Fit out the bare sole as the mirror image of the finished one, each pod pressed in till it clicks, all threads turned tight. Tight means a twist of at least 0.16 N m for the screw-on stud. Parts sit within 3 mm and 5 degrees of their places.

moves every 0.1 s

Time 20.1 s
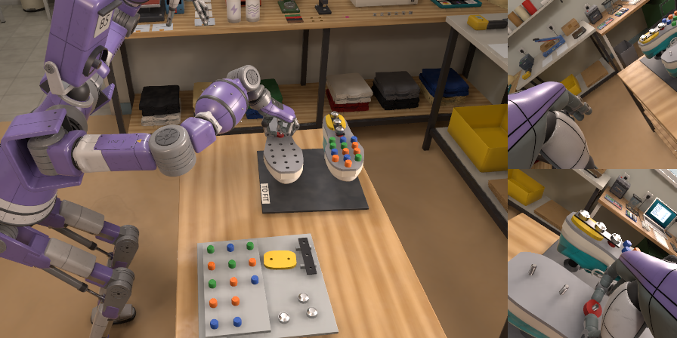C537 R515691542500600500600500504008t517531607i519562608m506545563r490543556e449658479 L443637631500600500400500490096t515512623i521394624m504394625r487393622e383646662

R499502500
hold
R500500500
hold
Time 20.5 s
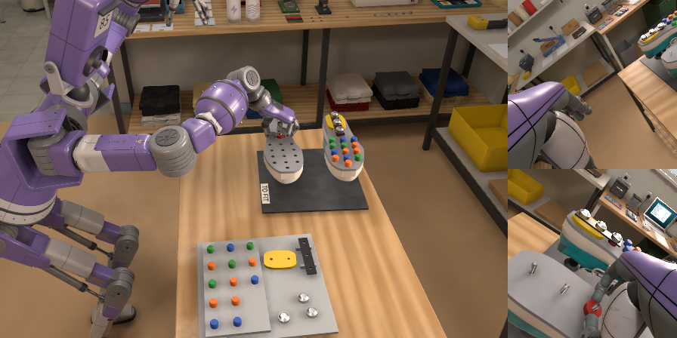C537 R515692542500600500600500504008t517531607i519562608m506545563r490543556e449658479 L443637632500600500400500490096t515512623i521394624m504394625r487393622e383646662

hold
Rt500502499i500496498
Rt500499500i500499500
Ri500501500
Rt500498500i500502500
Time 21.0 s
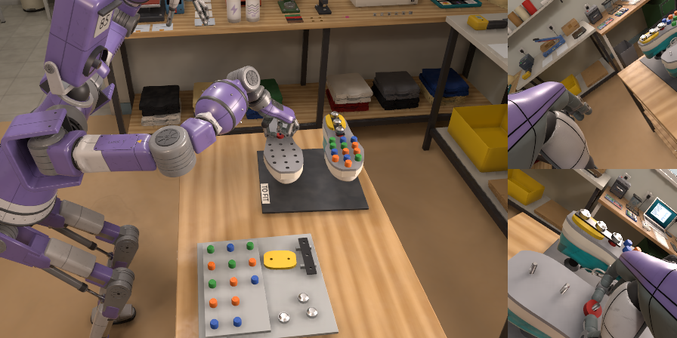C537 R515692542500600500600500504009t517529607i518563608m506545563r490543556e449658479 L443637631500600500400500490096t515512623i521394624m504394625r487393622e383646662

Rt500498500i500502500
Rt500497500i500503499
Rt499492501i499508500m500499504r500498504
Rt499491501i499509500m500498507r500497506
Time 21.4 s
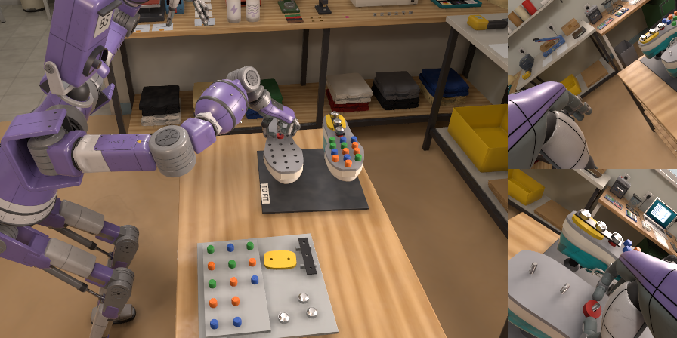C537 R515692542500600500600500504016t517525607i518568607m506544564r490543557e449658479 L443637631500600500400500490096t515512623i521394624m504394625r487393622e383646662

Rt499494500i498507500m500498507r500497507
Rt500498499m500500506r500499505
Rt500500499m500501504r500500504
Rm500501503
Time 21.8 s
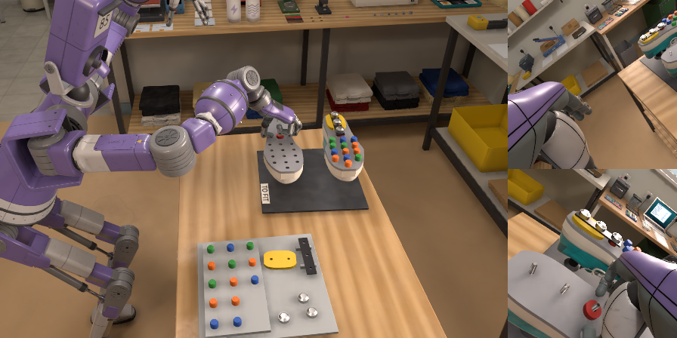C537 R515692542500600500600500504024t517519607i516574607m506543572r490540564e449658479 L443637631500600500400500490096t515512623i521394624m504394625r487393622e383646662

R500499500
Rr500500501
R500495500
R500490500
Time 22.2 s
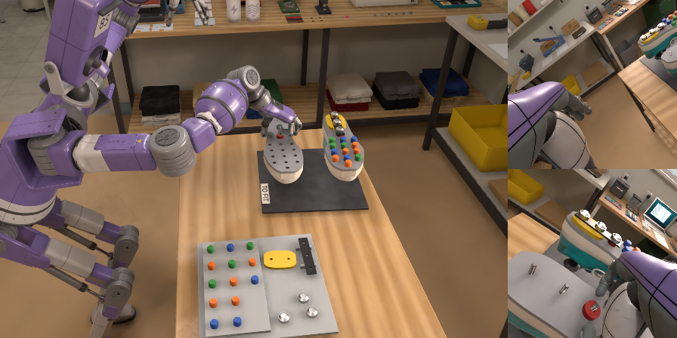C537 R515691542500600500600500504025t517519607i516574607m506544574r490540566e449658479 L443637631500600500400500490096t515512623i521394624m504394625r487393622e383646662

R500483498500504499500
R500476493500512499500
R499479482500517500500
R499490468500519500500e495491486
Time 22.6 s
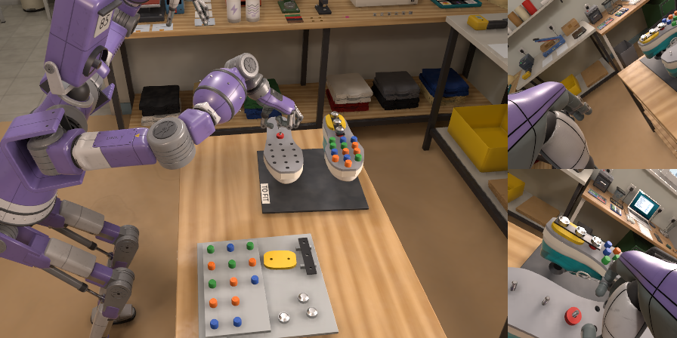C537 R515682538500600500599500488025t517519607i516574607m506544574r490540566e449653480 L443637632500600500400500490096t515512623i521394624m504394625r487393622e383646662

R499501459500519500500
R499503455500519501500
R499503456500519501500
R499503456500519500500
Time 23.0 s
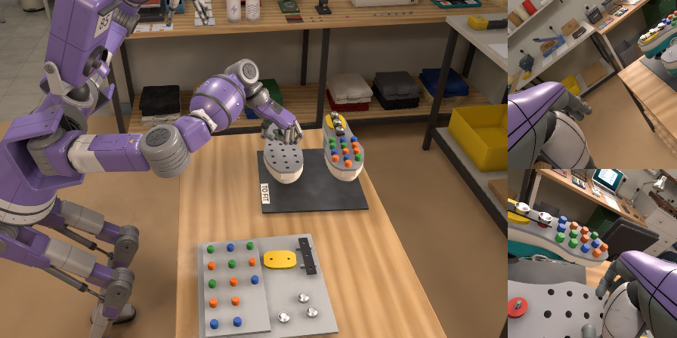C537 R515683520500600501592500460025t517519607i516574607m506544574r490540566e447653471 L443637631500600500400500490096t515512623i521394624m504394625r487393622e383646662

R498503456499519500500e493501480
R498503456499519500500e493498482
R499503457500519500500
R499504456500519501500
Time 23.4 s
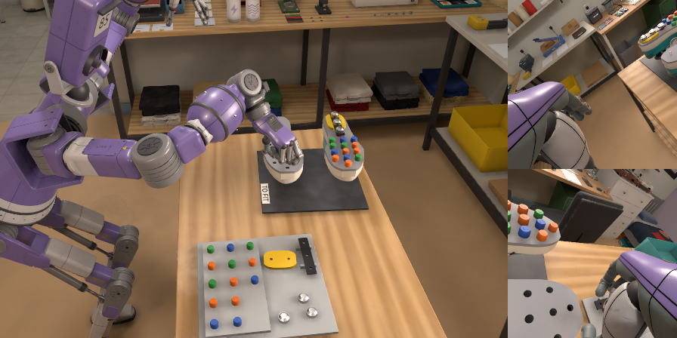C537 R514684500501600500576500435025t517519607i516574607m506544574r490540566e443654462 L443637631500600500400500490096t515512623i521394624m504394625r487393622e383646662

R499507458500518501500
R499511458499519500500
R499516461499519500500
R499521462500519500500e495507489
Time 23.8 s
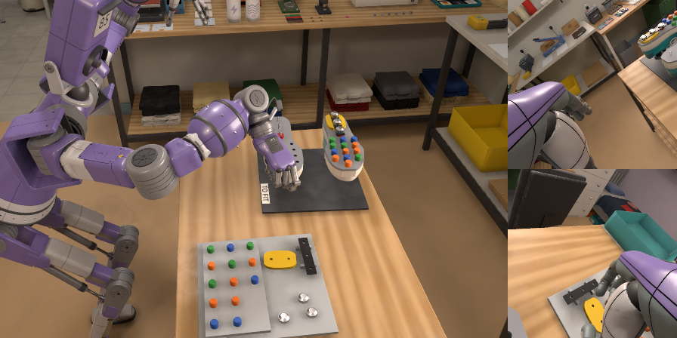C537 R513689481500600500554500416025t517519607i516574607m506544574r490540566e441657456 L443637632500600500400500490096t515512623i521394624m504394625r487393622e383646662

R499523464500518500500
R499523463500519500500
R499524463500519500500
R499524464499518500500
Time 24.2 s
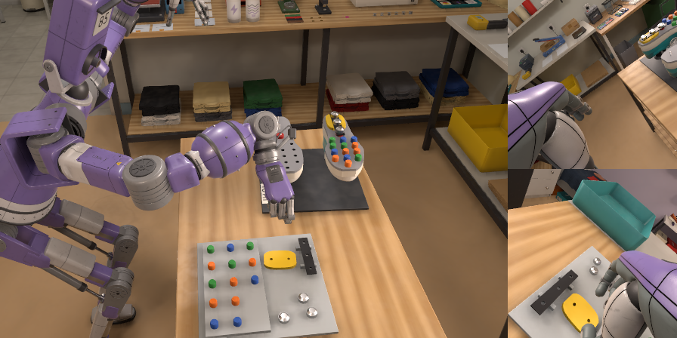C537 R512699465500600501529500404025t517519607i516574607m506544574r490540566e439661453 L443637632500600500400500490096t515512623i521394624m504394625r487393622e383645662

R499523468499519500500
R499520476500519500500
R500515485500515500500
R500507494
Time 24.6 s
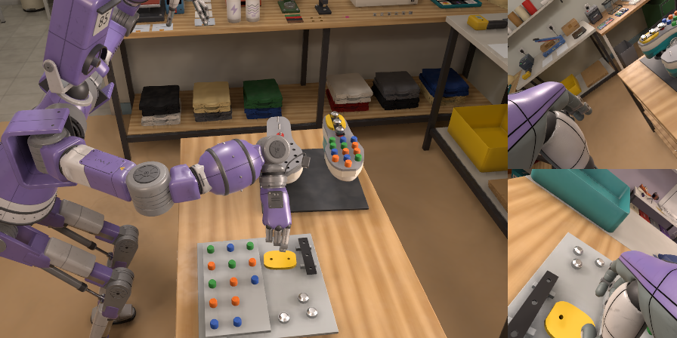C537 R512708454500600500502500400025t517519607i516574607m506544574r490540566e440665454 L443637631500600500400500490096t515512623i521394624m504394625r487393622e383645662

hold
hold
hold
Rt500499501i500501502m500500501
Rt501495508i500507510m499501512
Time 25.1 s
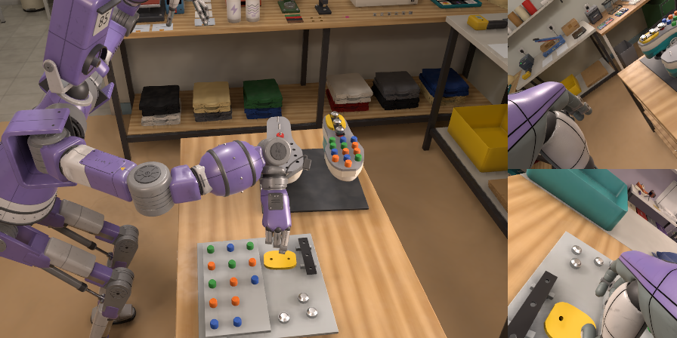C537 R512708454500600500501500400025t517519607i516575608m506543574r490540566e440666454 L443637631500600500400500490096t515512623i521394624m504394625r487393622e383645662

Rt501486515i501519516m498509532
Rt500476515i505526513m499538546
Rt499476508i507521505m501559536
Rt500484502i506510501m502545517
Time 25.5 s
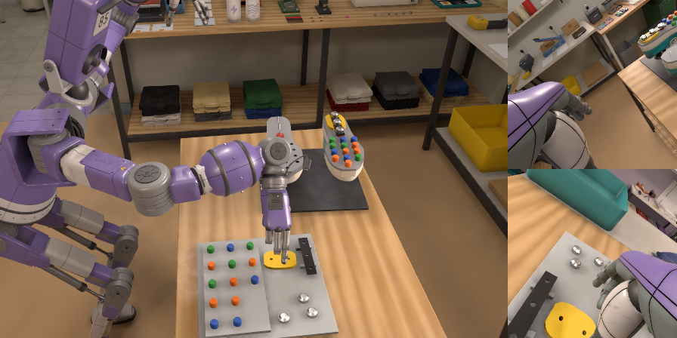C537 R512708454500600500501500400080t517496624i520603624m505578623r490540566e440666454 L443637631500600500400500490096t515512623i521394624m504394625r487393622e383645662

Rt498493499i503503500m502527502
Rt498497499m500511499
Rm500506500
Rt499503501i500499500m500499500
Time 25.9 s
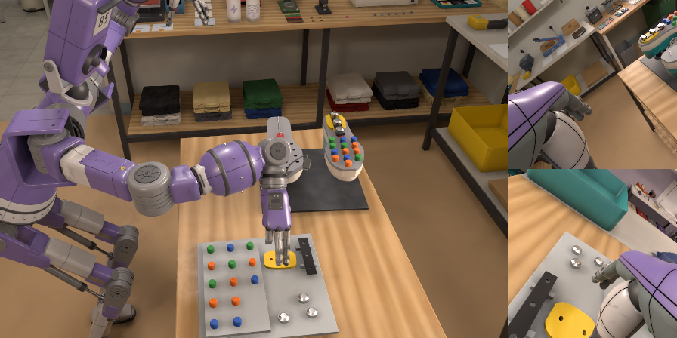C537 R512708454500600500501500400096t515488623i523606624m506606625r490540566e440666454 L443637631500600500400500490096t515512623i521394624m504394625r487393622e383645662

R500504500t500509501i500494501m500491500
R500510500t500514501i500489501m500488500
R500514499500501500500t500513500i500486500m500488500
R499514499t500509500i500488500m500489500
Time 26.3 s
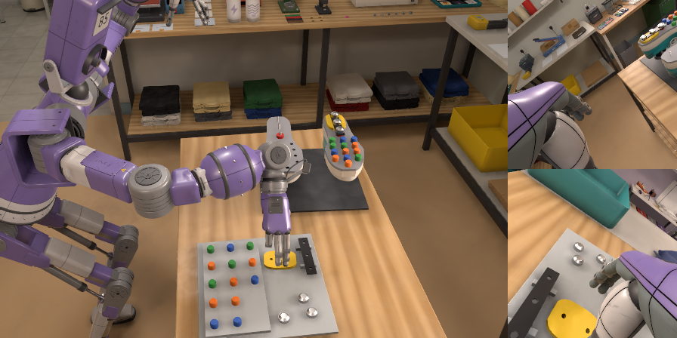C537 R512712454500600500501500400077t515502624i523593626m506594625r490540566e440667454 L443637631500600500400500490096t515512623i521394624m504394625r487393622e383645662

R499512500t500505500i500496500m500495500
R500511500t500504500i500499500m500499500
R500510500t500501500i500499500m500499500
R500509500m500498500
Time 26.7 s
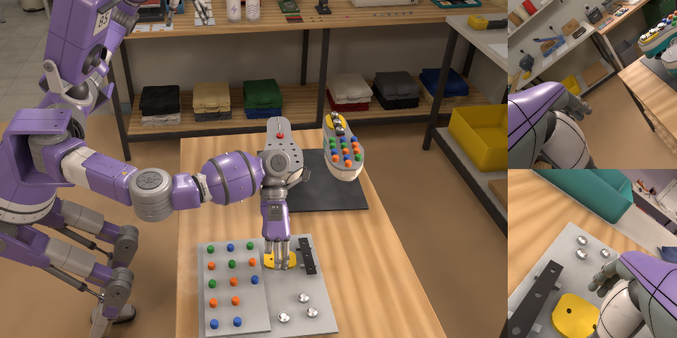C537 R512717454500600500501500400066t515507624i523588625m506589625r490540566e440670454 L443637632500600500400500490096t515512623i521394624m504394625r487393622e383645662

R500508500
R500507500
R500507500
R500506500
